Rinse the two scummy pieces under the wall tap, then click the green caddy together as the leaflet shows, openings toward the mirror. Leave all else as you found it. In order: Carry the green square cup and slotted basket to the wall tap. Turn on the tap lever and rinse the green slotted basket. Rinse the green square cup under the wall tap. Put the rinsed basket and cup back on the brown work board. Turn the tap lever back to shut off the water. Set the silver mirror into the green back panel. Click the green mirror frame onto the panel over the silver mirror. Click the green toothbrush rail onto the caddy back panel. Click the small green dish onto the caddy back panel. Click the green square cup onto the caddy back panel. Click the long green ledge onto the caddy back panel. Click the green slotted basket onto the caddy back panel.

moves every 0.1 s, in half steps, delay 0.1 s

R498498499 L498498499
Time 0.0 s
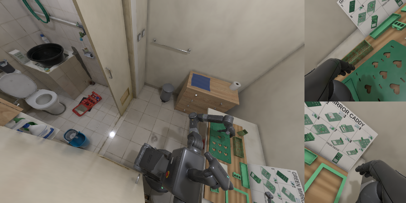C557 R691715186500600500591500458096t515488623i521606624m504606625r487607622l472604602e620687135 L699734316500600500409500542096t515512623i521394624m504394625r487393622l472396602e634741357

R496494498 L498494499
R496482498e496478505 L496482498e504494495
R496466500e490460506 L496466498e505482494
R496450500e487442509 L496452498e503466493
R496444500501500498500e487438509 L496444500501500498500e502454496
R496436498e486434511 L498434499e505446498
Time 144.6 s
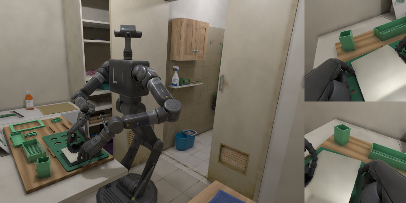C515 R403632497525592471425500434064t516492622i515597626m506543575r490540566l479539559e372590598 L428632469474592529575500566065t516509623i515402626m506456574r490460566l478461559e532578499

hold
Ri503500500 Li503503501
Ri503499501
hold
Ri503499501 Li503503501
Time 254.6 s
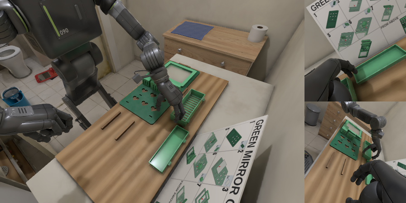C548 R427587304501600500575499566032t515523624i524570625m506571625r490540566l478539559e337546305 L511622338492599492422499562074t515498625i524409625m506409625r490460566l479461560e488591431

R498496502m500501500 L513522419512498488500e479434406
Re498494500 L512518443507498491500e485440431
L508512471e490462458
L503504490500500498500
hold
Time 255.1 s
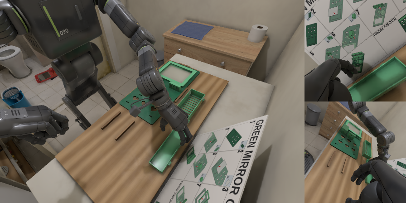C548 R426587303501600500575500566036t515521624i524572625m506572625r490540567l478539559e336545305 L514626322500600501421500561074t515498625i524409625m506409625r490460566l479461560e485579416

L499500504
hold
hold
R499498504
R501498506 L501500506
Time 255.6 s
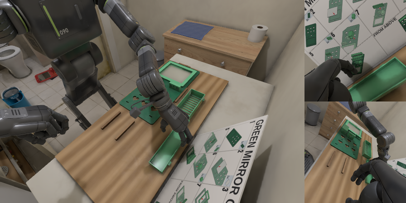C548 R426587303500600500575500566036t515521624i524572625m506572625r490540567l478539559e336545305 L514627322501600501421500562074t515498625i524409625m506409625r490460566l479461560e485579416

hold
hold
hold
R499496504
hold
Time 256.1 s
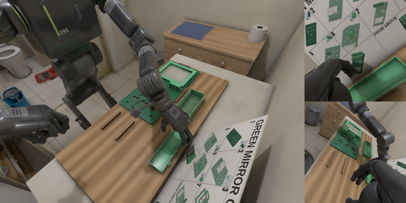C548 R426587304500600500575500566036t515521624i524572625m506572625r490540567l478539559e336545305 L514627322501600500421500562074t515498625i524409625m506409625r490460566l479461560e485579417

L500500502
L500508502
L502520502e501496496
L502532502500498502500e500494498
L504536503e501492496
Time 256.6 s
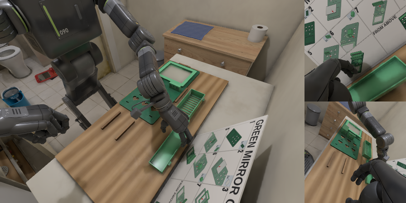C548 R426587304500600500575500566036t515521624i524572625m506572625r490540567l478539559e336545305 L514630322501600501421500562074t515498625i524409625m506409625r490460566l479461560e485579416

L502534502e497496495
L500528502498500500500e497496495
L500520502e497496495
L499512504e499496496
L499506504
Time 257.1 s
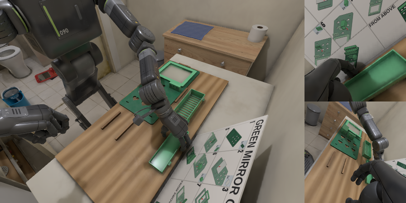C548 R426587304500600500575500566036t515521624i524572625m506572625r490540567l478539559e336545305 L515637322500600500421500561074t515498625i524409625m506409625r490460566l479461560e485578416

hold
hold
Lt500496500i500504500m500504500
Lt500495500i500505500m500505500
Li500505500m500505500
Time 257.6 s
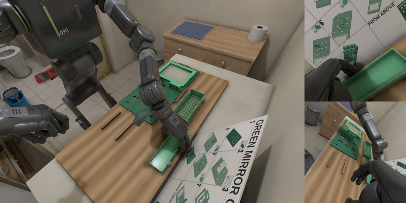C548 R426587304500600500575500566036t515521624i524572625m506572625r490540567l478539559e336545305 L515638322500600500421500561070t515496625i524411625m506410625r490460566l479461560e485578416

Lt500496500i500505500m500505500
Lt500496500i500505500m500505500
Lt500496500i500505500m500505500
Lt500496500i500505500m500505500
Lt500501500i499500500m500505500
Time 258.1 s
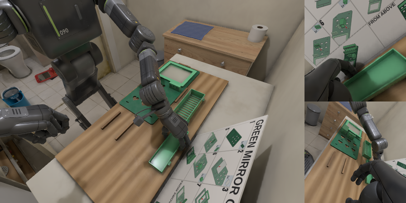C548 R426587304500600500575500566036t515521624i524572625m506572625r490540567l478539559e336545305 L515638322500600500421500561059t515491625i524418625m506416625r490460566l479461560e485578416

Lm500505500
Lm500505500
Lt500493500i500504500m500503500l500500499
Lt501482498i500508499m500506498r500499498l500500497
Lt501474496i499512498m500511497r500500497l501500497
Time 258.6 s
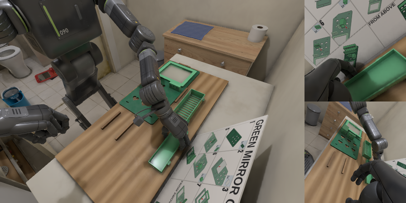C548 R426587304500600500575500566036t515521624i524572625m506572625r490540567l478539559e336545305 L515638322500600500421500561057t515491625i523419625m506419626r490460565l478461559e485578416

L500498502t501475496m500512497r500500497
Lt501475496i499514498m500514497r500500497l501499498
Lr500500497l501500498
Lt502475496l500500498
Lr500500497l500500498
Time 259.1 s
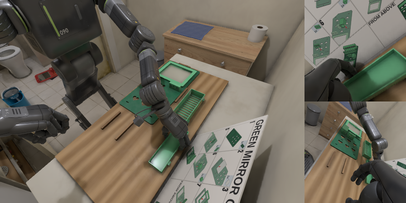C548 R426587304500600500575500566036t515521624i524572625m506572625r490540567l478539559e336545305 L515638322500600500421500561055t515489624i524420625m507419625r490460561l479460555e485578416

Le503492496
Lr500499497l500499498
hold
hold
Lt502474496r500499499l500499499
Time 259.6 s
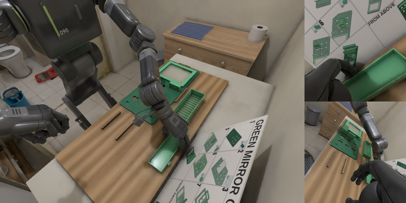C548 R426587304500600500575500566036t515521624i524572625m506572625r490540567l478539559e336545305 L515638322500600500421500561054t515489624i524420625m507420625r490459557l479459552e485577416

hold
L499486504
L499462504r499499499e520474501
L497430506499496504500e538452505
L490402515498488512500e549438513
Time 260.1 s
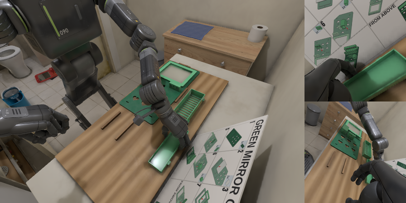C548 R426587304500600500575500566036t515521624i524572625m506572625r490540567l478539559e336545305 L515634322500600500421500561054t515489624i524420625m507420625r490458556l478458551e489573417

L479402531496478526500e549452525
L469420548494468540500
L461450559493458552500
L457466563492454555500
R507498511 L455472564492452557500
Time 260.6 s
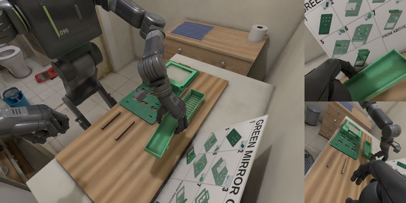C548 R426587304500600500575500566036t515521624i524572625m506572625r490540567l478539559e336545305 L507617330474596492411480541054t515489624i524420625m507420625r490458556l478458551e499570426

R522494527502498498500 L455474564492452557500
R545492553505494497500 L454476566492452557500e517538563
R566488576507490493500 L454476566492454557500
R582486592509488493500 L454476566492454557500
R591484601509486491500 L452476566492454557500
